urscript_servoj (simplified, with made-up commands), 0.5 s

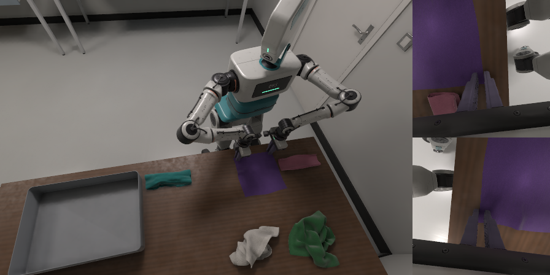R joints 90 52 -113 135 70 -74 4, 307 -193 813, 4 -1 -100, 99 -15 4, 13. L joints 97 12 -116 113 84 -65 3, 335 12 813, 4 -1 -100, -99 15 -4, 14. Torso joints 345. Base. Camera 688 -613 1888, -46 24 -86, 37 93 6
right: servoj([1.5627, 0.9089, -1.9700, 2.3567, 1.2297, -1.2996, 0.0784])
right: rq_move(230)
left: servoj([1.6974, 0.2007, -2.0187, 1.9758, 1.4722, -1.1317, 0.0609])
left: rq_move(227)
set_torso([0.345])
set_base([0.000, 0.000, 0.0000])

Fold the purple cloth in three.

right: servoj([1.5588, 0.9090, -1.9730, 2.3571, 1.2165, -1.2968, 0.0830])
right: rq_move(240)
left: servoj([1.6922, 0.1991, -2.0230, 1.9694, 1.4682, -1.1286, 0.0572])
left: rq_move(239)
set_base([0.000, 0.000, 0.0002])
